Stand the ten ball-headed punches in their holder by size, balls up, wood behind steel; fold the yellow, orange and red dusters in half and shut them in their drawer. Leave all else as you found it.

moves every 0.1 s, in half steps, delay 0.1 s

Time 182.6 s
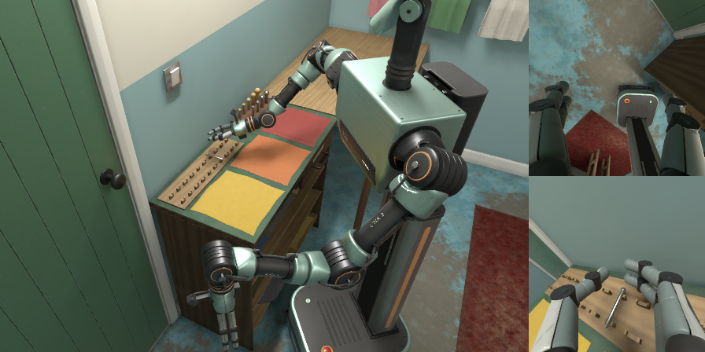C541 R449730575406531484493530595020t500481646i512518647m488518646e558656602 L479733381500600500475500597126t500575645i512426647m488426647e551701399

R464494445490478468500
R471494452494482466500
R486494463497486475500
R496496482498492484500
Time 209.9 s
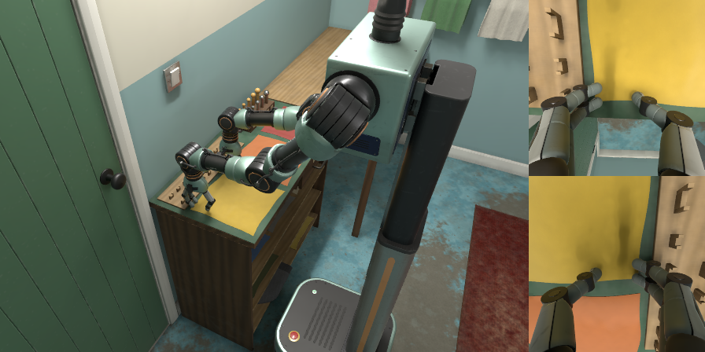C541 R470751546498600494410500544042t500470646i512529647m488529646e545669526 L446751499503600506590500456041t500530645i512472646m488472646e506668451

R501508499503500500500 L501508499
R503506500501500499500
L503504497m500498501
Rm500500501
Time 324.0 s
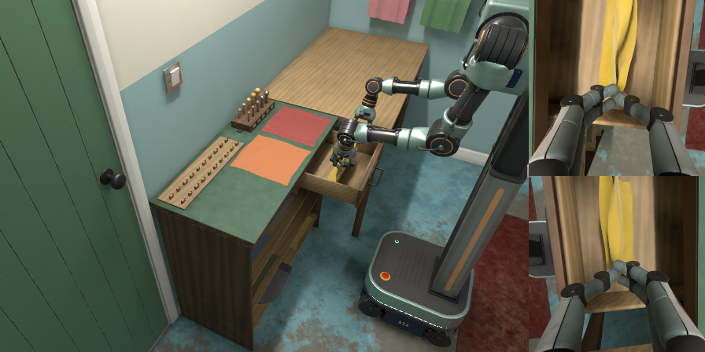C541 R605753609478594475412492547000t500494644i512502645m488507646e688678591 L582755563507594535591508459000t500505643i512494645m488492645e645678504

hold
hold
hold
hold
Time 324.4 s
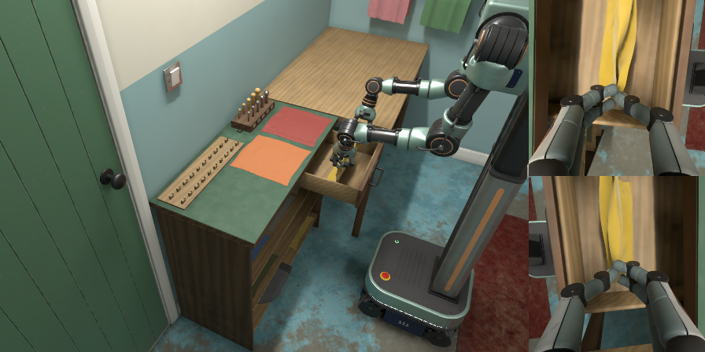C541 R605753609478594475412492547000t500494644i512502645m488507646e688678591 L582755563507594535591508459000t500505643i512494645m488492645e645678504

hold
hold
hold
hold
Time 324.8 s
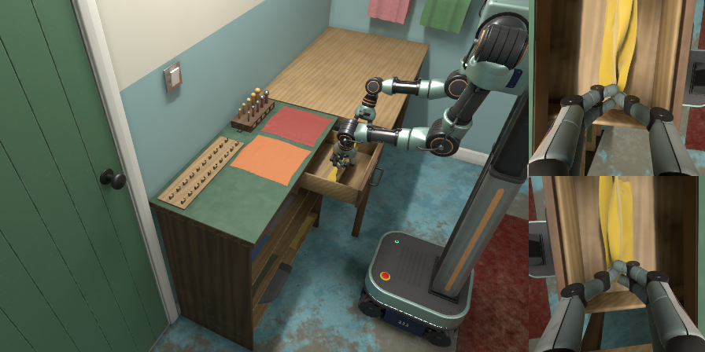C541 R605753609478594475412492547000t500494644i512502645m488507646e688678591 L582755563507594535591508459000t500505643i512494645m488492645e645678504

hold
hold
hold
hold
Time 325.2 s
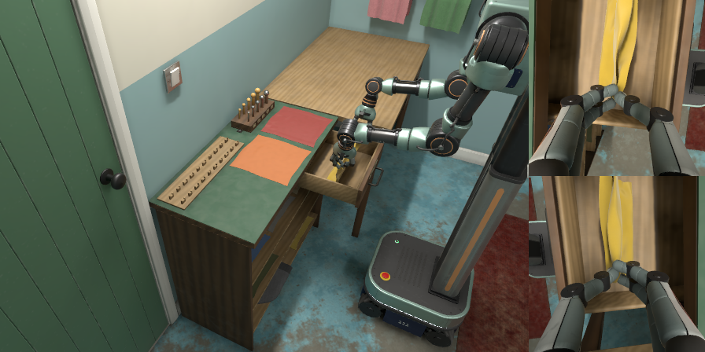C541 R605753609478594475412492547000t500494644i512502645m488507646e688678591 L582755563507594535591508459000t500505643i512494645m488492645e645678504

hold
hold
hold
hold
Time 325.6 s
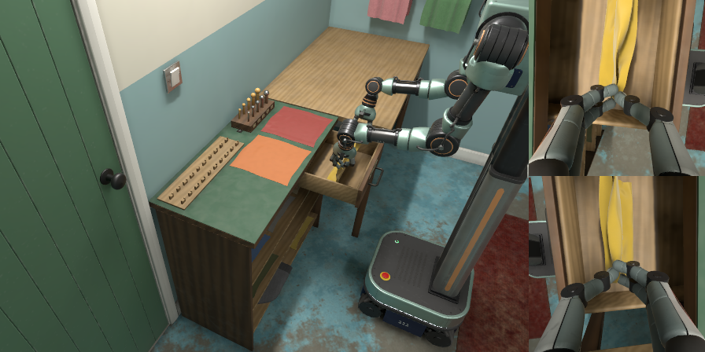C541 R605753609478594474412492547000t500494644i512502645m488507646e688678591 L582755563507594535591508459000t500505643i512494645m488492645e645678504

hold
hold
hold
hold
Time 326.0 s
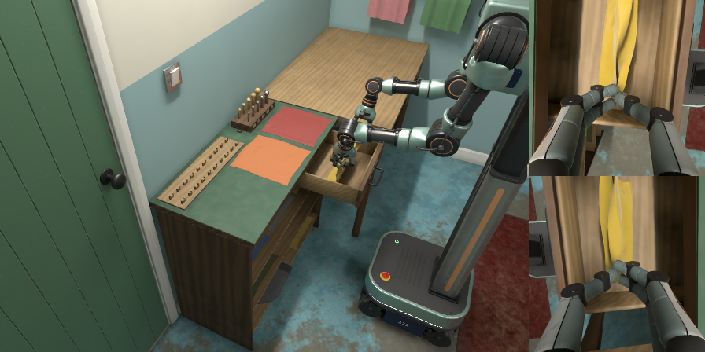C541 R605753609478594475412492547000t500494644i512502645m488507646e688678591 L582755563507594535591508459000t500505643i512494645m488492645e645678504

hold
hold
hold
hold
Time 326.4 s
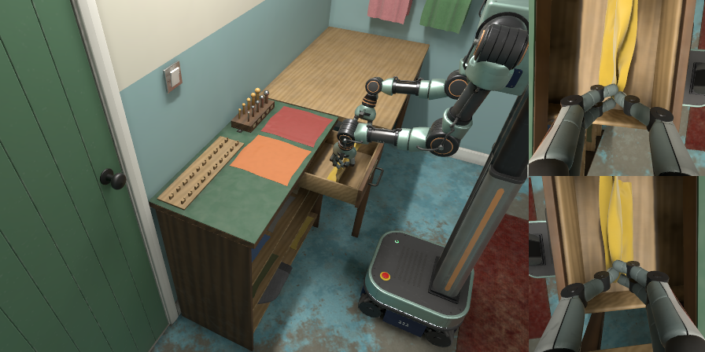C541 R605753609478594475412492547000t500494644i512502645m488507646e688678591 L582755563507594535591508459000t500505643i512494645m488492645e645678504

hold
hold
hold
hold
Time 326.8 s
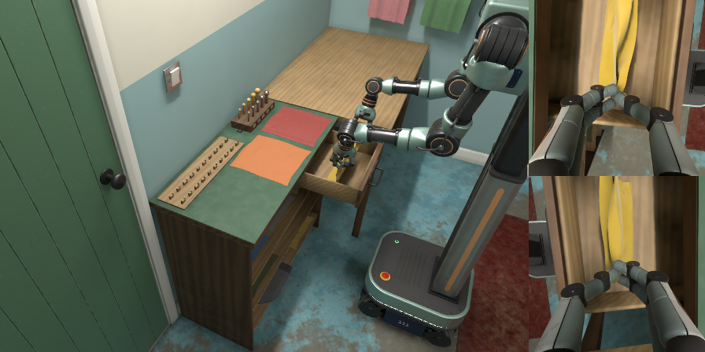C541 R605753609478594474412492547000t500494644i512502645m488507646e688678591 L582755563507594535591508459000t500505643i512494645m488492645e645678504

hold
hold
hold
hold
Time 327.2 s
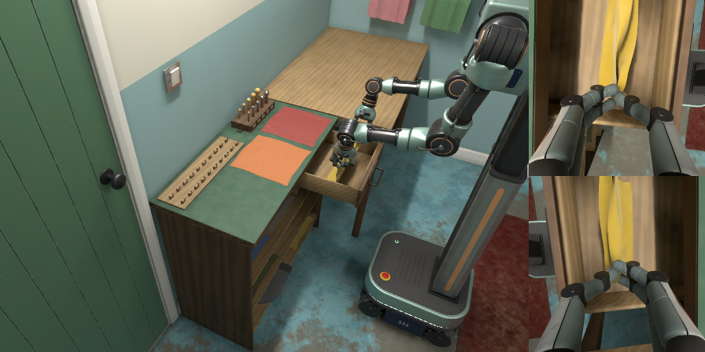C541 R605753609478594475412492547000t500494644i512502645m488507646e688678591 L582755563507594535591508459000t500505643i512494645m488492645e645678504

hold
hold
hold
hold
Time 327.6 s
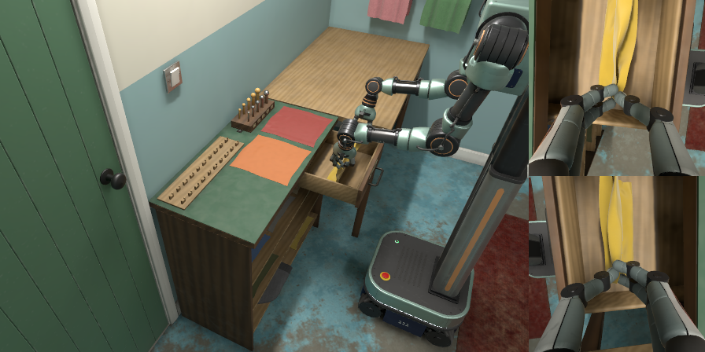C541 R605753609478594475412492547000t500494644i512502645m488507646e688678591 L582755563507594535591508459000t500505643i512494645m488492645e645678504

hold
hold
hold
hold
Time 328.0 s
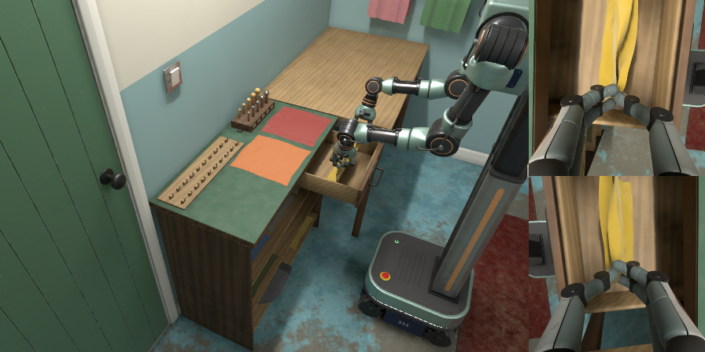C541 R605753609478594475412492547000t500494644i512502645m488507646e688678591 L582755563507594535591508459000t500505643i512494645m488492645e645678504

hold
hold
hold
hold
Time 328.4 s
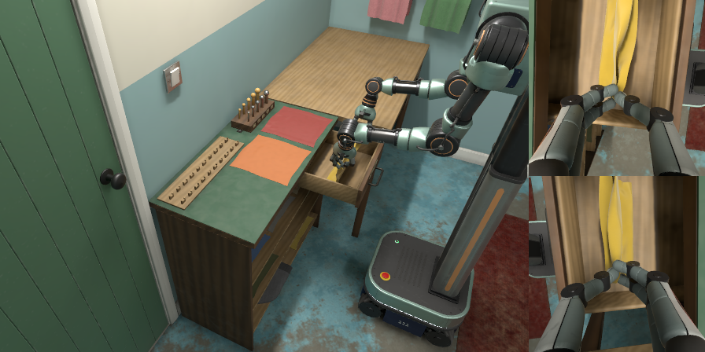C541 R605753609478594475412492547000t500494644i512502645m488507646e688678591 L582755563507594535591508459000t500505643i512494645m488492645e645678504

R501492499 L503490500501500499500
R501484499499500501500 L504482499
R504476499496500501500 L503474497503502497500
R506470500 L504468496503502497500
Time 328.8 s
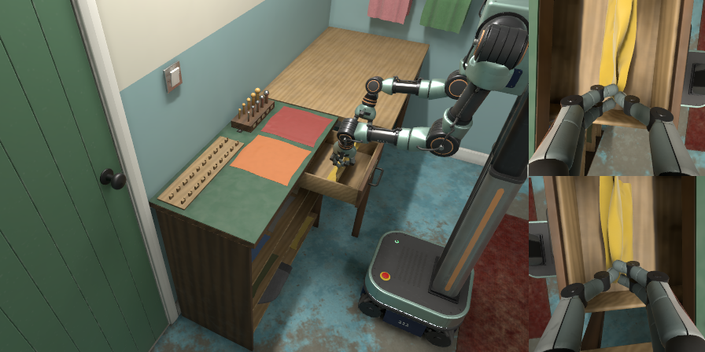C541 R605751609478594474412492547000t500494644i512502645m488507646e689678591 L582753563508593535591508459000t500505643i512494645m488492645e645678504

R504460499497500500500 L504460496503500497500
R504454496496500501500 L508452497503500497500
R507452496 L508450497503500497500
R508450497497500500500 L508448497503500497500
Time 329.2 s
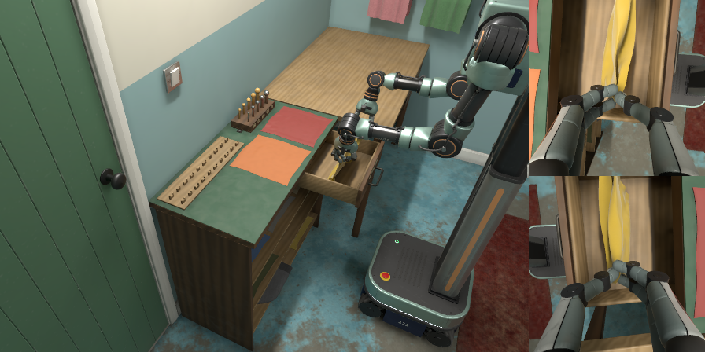C541 R606744608478593472412493547000t500494644i512502645m488507646e690678591 L583745562510592537591507458000t500505643i512494645m488492645e647678503

R508450497497500500500 L508448494503500497500
R507450496496498501500 L508448494503502497500
R508452494496498501500 L508450494503502497500
R510454496 L510450496503500497500
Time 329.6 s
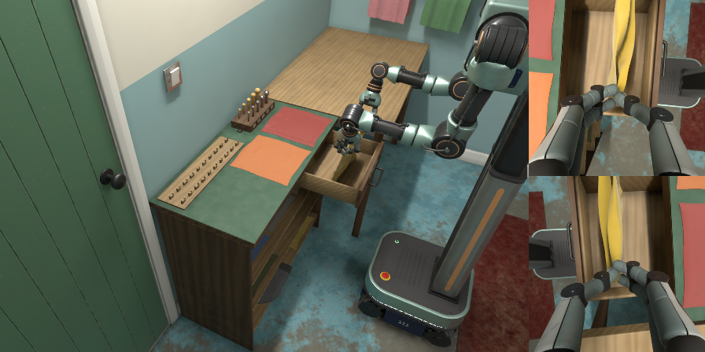C541 R608734608477592470412493547000t500494644i512502645m488507646e692678589 L585735561511592539591506458000t500505643i512494645m488492645e649679502

R511452494496500499500 L511450494503500497500
R511452494496500499500 L514450494503500497500
R511458494 L511458494503502497500
R510466496497500500500 L510464496503502497500
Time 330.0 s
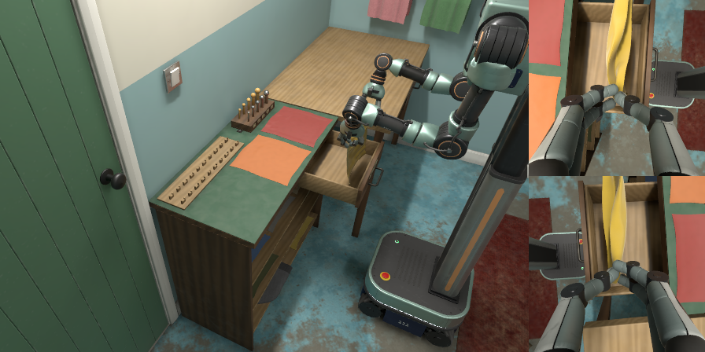C541 R609724607477592467412495547000t500494644i512502645m488507646e693679589 L587725560513591540591506458000t500505643i512494645m488492645e650679502

R508474497 L507472496
R507482499 L507480496501500499500
R504490499
hold
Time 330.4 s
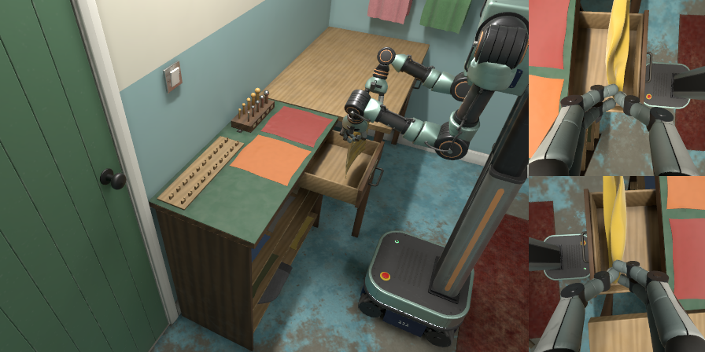C541 R611719606477591466412495547000t500494644i512502645m488507646e693679588 L588719560515590541590505458000t500505643i512494645m488492645e651679501

R501498499 L501498499
hold
hold
hold
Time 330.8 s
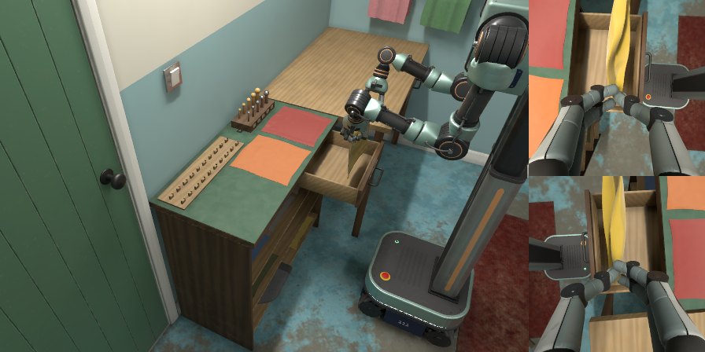C541 R611719606477591466412495547000t500494644i512502645m488507646e693679588 L588719559515590542590505458000t500505643i512494645m488492645e650679501

hold
hold
hold
hold
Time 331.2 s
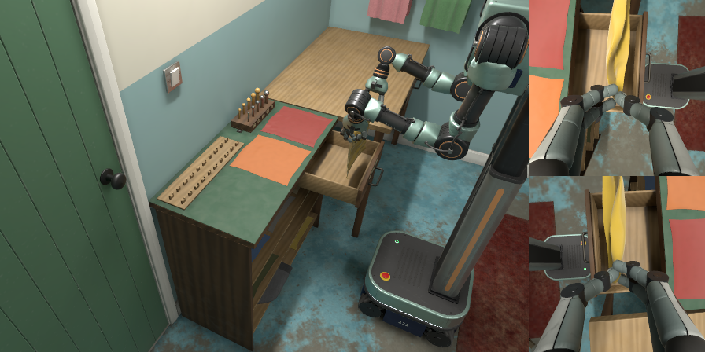C541 R611719606477591466412495547000t500494644i512502645m488507646e693679588 L588719559515590542590505458000t500505643i512494645m488492645e650679501

hold
hold
hold
hold
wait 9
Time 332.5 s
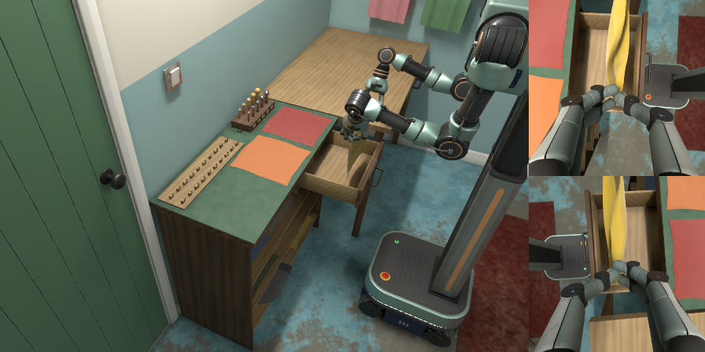C541 R611719606477591466412495547000t500494644i512503645m488507646e693679588 L588719559515590542590505458000t500505643i512494645m488492645e650679501

hold
hold
hold
hold
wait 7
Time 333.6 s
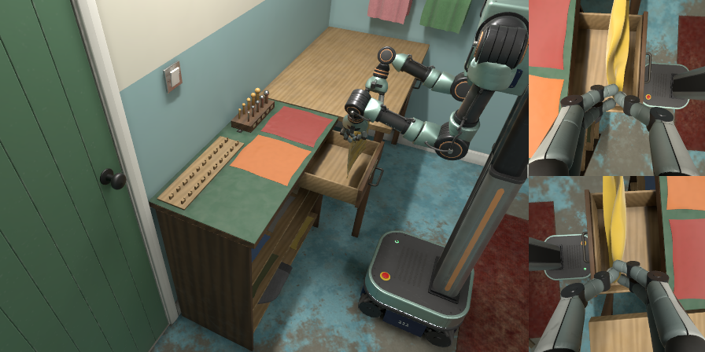C541 R611719606477591466412495547000t500494644i512503645m488507646e693679588 L588719559515590542590505458000t500505643i512494645m488492645e650679501

hold
hold
hold
hold
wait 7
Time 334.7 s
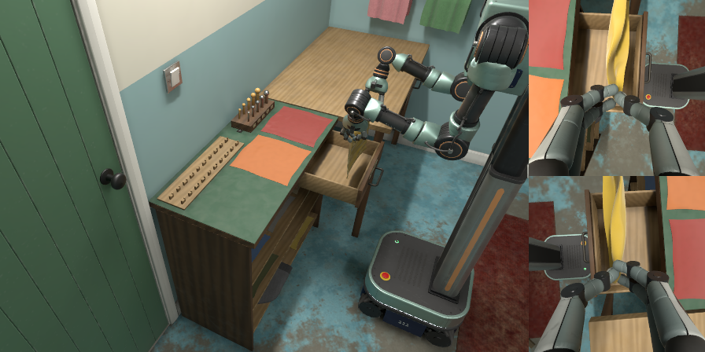C541 R611719606477591466412495547000t500494644i512503645m488507646e693679588 L588719559515590542590505458000t500505643i512494645m488492645e650679501

hold
hold
hold
hold
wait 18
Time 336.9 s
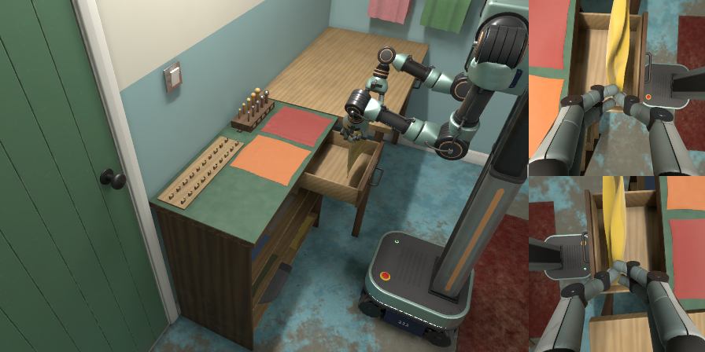C541 R611719606477591466412495547000t500494644i512503645m488507646e693679588 L588719559515590542590505458000t500505643i512494645m488492645e650679501

hold
hold
hold
hold
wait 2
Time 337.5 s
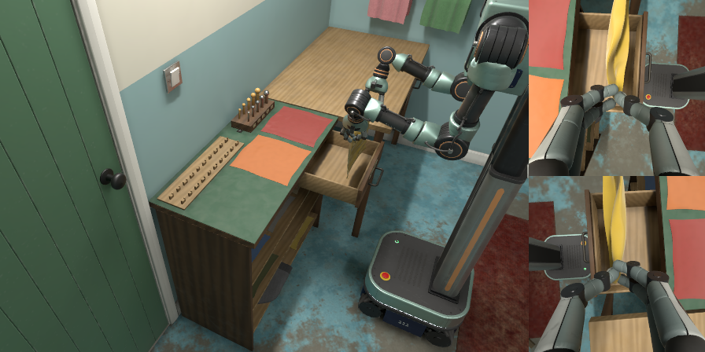C541 R611719606477591466412495547000t500494644i512503645m488507646e693679588 L588719559515590542590505458000t500505643i512494645m488492645e650679501

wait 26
R507502496 L508498497
R513506493 L516500493501500499500
R518512490 L523502489
R521516490 L524502487503500500500
R521520490 L524504490
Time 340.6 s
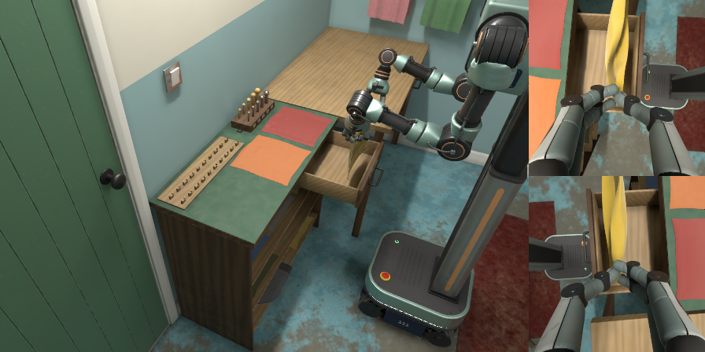C541 R613720605477591466412495547000t500494644i512503645m488507646e695679587 L590719558515589542590504458000t500505643i512494645m488492645e653679500

R520524491 L518506493
R516526493 L506512497
R508524497 L492514503499500501500
R496520501 L479516510
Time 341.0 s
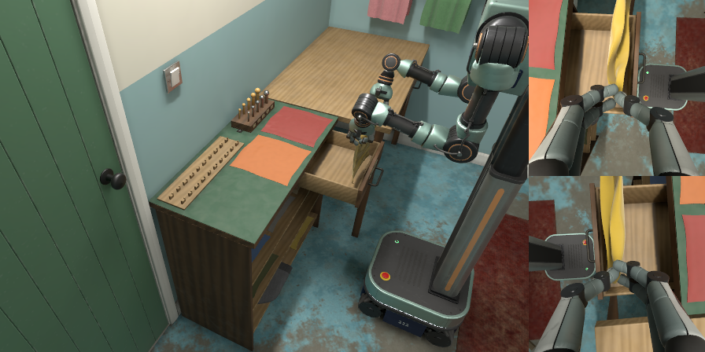C541 R616725603477591466412495547000t500494644i512503645m488507646e699679585 L594721557515589543590505458000t500505643i512494645m488492645e656679498

R486520506503500500500 L475518514499498501500
R476518513 L473520513497498503500
R472518514504500501500 L475518511499498504500
R472518514 L479518510499500504500
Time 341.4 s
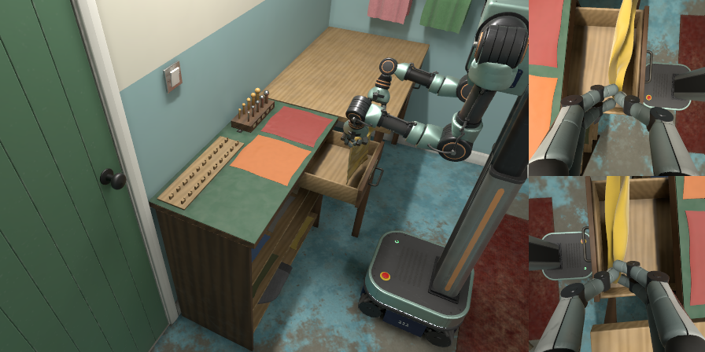C541 R614730604477592467412495547000t500494644i512503645m488507646e697679587 L589725559514590542591505458000t500505643i512494645m488492645e652679500

R475518511504502501500 L479518510499498504500
R477520511506502503500 L480518511499498504500
R477520509 L480518511500498506500
R479520507504502501500 L480520509500498506500
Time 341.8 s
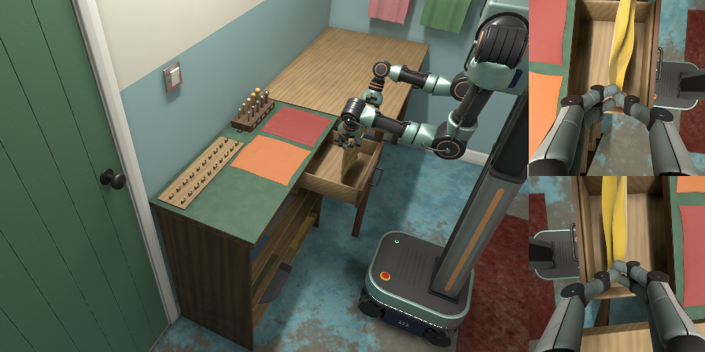C541 R608734608476592470412493547000t500494644i512503645m488507646e693679589 L584729562511591541591507459000t500505643i512494645m488492645e648679502

R479520510506502503500 L482522507497498506500
R479522510 L483522509
R482524510504502504500 L485522510500500506500
R482524510506502503500 L484524507500498506500
